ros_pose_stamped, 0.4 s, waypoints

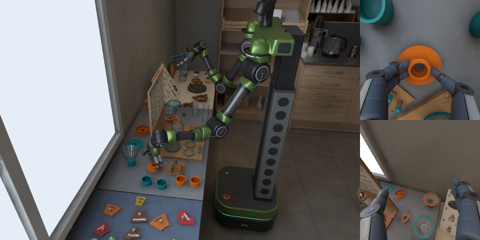R 597 -219 397, 85 40 -34, 42 -91 0, 126, tips 0 -75 146, 12 74 147, -12 74 147. L 598 473 27, 0 0 -100, 71 -70 0, 42, tips 0 29 145, 12 -30 146, -12 -29 146. Base. Camera 248 1663 1075, 14 -84 -52, -99 -16 -1
right_pose: {position: {x: 0.5965, y: -0.2191, z: 0.3972}, orientation: {x: -0.800, y: -0.176, z: -0.560, w: 0.124}}
right_gripper: {position: 0.1261}
right_thumb: {thumb_x: 0.0000, thumb_y: -0.0749, thumb_z: 0.1456}
right_index: {index_x: 0.0115, index_y: 0.0737, index_z: 0.1467}
right_middle: {middle_x: -0.0115, middle_y: 0.0737, middle_z: 0.1467}
left_pose: {position: {x: 0.5983, y: 0.4727, z: 0.0275}, orientation: {x: -0.922, y: -0.386, z: -0.001, w: 0.002}}
left_gripper: {position: 0.0417}
left_thumb: {thumb_x: 0.0000, thumb_y: 0.0294, thumb_z: 0.1451}
left_index: {index_x: 0.0115, index_y: -0.0295, index_z: 0.1464}
left_middle: {middle_x: -0.0115, middle_y: -0.0291, middle_z: 0.1463}
base: {forward: 0.0000, left: 0.0000, turn_left: 0.000}

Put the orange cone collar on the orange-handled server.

right_pose: {position: {x: 0.5965, y: -0.2187, z: 0.3974}, orientation: {x: -0.799, y: -0.176, z: -0.561, w: 0.124}}
right_thumb: {thumb_x: 0.0000, thumb_y: -0.0748, thumb_z: 0.1456}
left_pose: {position: {x: 0.5950, y: 0.4713, z: 0.0402}, orientation: {x: -0.921, y: -0.390, z: -0.001, w: 0.003}}
left_gripper: {position: 0.0257}
left_thumb: {thumb_x: 0.0000, thumb_y: 0.0172, thumb_z: 0.1415}
left_index: {index_x: 0.0115, index_y: -0.0181, index_z: 0.1436}
left_middle: {middle_x: -0.0115, middle_y: -0.0184, middle_z: 0.1436}
base: {forward: 0.0001, left: 0.0000, turn_left: 0.000}
